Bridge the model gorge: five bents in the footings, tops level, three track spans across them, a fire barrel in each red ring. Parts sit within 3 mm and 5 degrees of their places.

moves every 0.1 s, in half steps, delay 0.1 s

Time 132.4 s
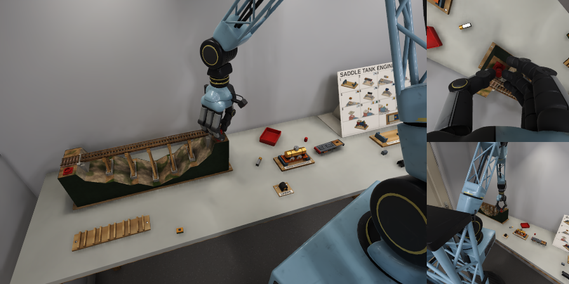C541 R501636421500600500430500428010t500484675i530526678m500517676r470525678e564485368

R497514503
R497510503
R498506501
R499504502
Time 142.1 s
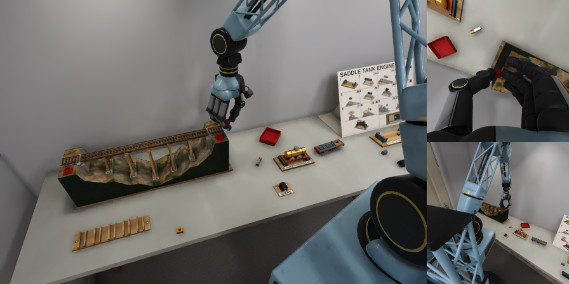C541 R504630429501600500420500440010t500485675i530526678m500518676r470525678e565485368

R388488464499496502500
R386490463499496502500
R388492464500496500500
R388492464500496500500
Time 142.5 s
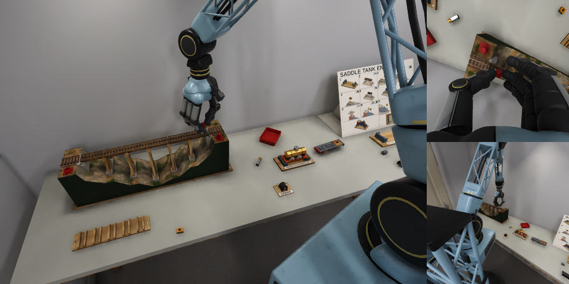C541 R481628422500600499421500438010t500485675i530526678m500518676r470525678e554488369

R388492464499496502500
R388494464499496502500
R390494464
R388494464502496501500
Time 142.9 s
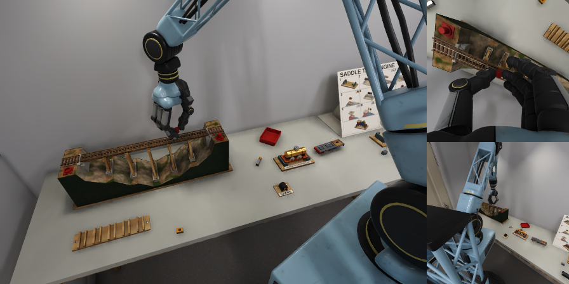C541 R458626415500600499423500436010t500485675i530526678m500518676r470525678e541493369

R388494464
R388494464499496502500
R388496464499496502500
R388498464499496502500
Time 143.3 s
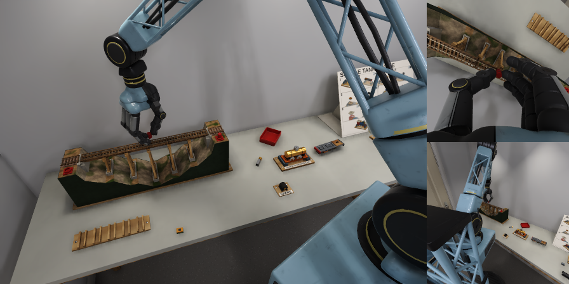C541 R435625407500600499425500434010t500485675i530526678m500518676r470525678e527501369

R388498464502496501500
R388498464502496501500
R388498464499496502500
R388500464499496502500
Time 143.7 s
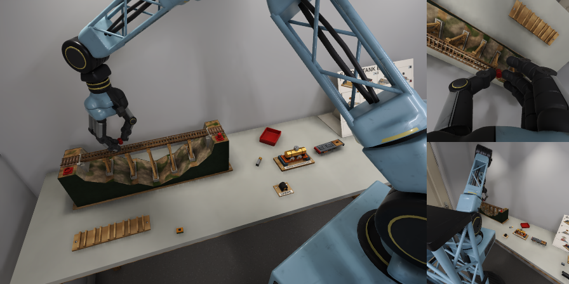C541 R412625400501600500426500432010t500485675i530526678m500518676r470525678e511511367

R388500464
R384502462501496502500
R384502462
R397504468502496501500
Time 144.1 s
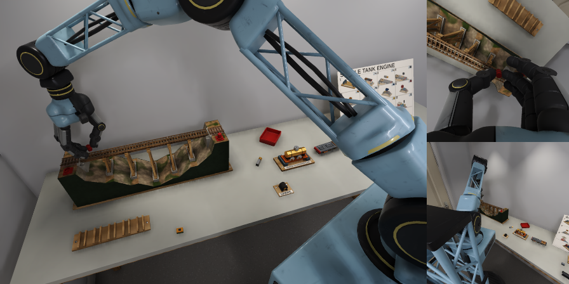C541 R389625392500600499428500430010t500485675i530526678m500518676r470525678e494526363

R416506474
R450508485499498502500
R483510495
hold
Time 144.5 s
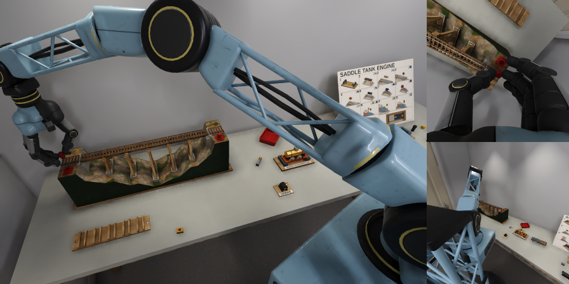C541 R374626388501600499429500429010t500485675i530526678m500518676r470525678e485538359

hold
hold
hold
hold
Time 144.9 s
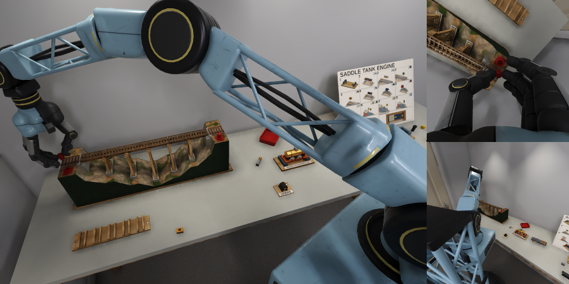C541 R374627388500600499429499429010t500485675i530526678m500518676r470525678e485537359

hold
R500518492
R503536484
R505546485
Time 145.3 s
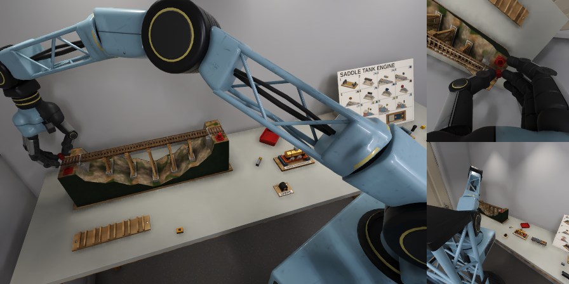C541 R375629387500600499429499429010t500485675i530526678m500518676r470525678e485538359

R502540492
R500530500
R497522503
R497514503
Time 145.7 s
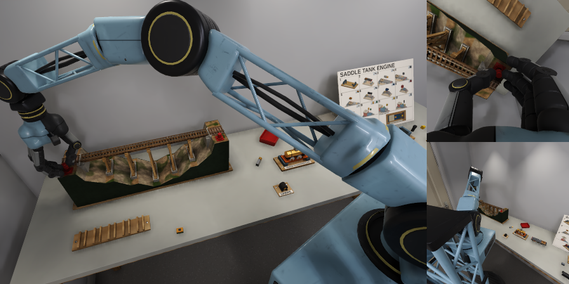C541 R375636386500600499429499429010t500485675i530526678m500518676r470525678e484540359

R498510501
R499508502
R500506500
hold
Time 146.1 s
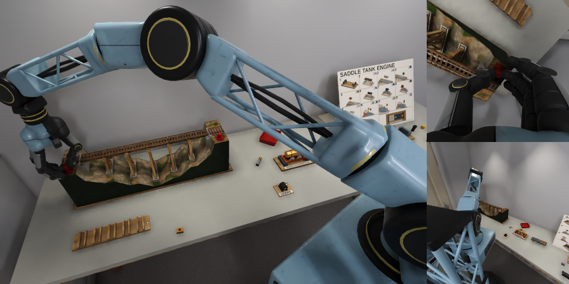C541 R374639386500600499429499429010t500485675i530526678m500518676r470525678e484541360

hold
hold
Rt500497499m500502499
hold
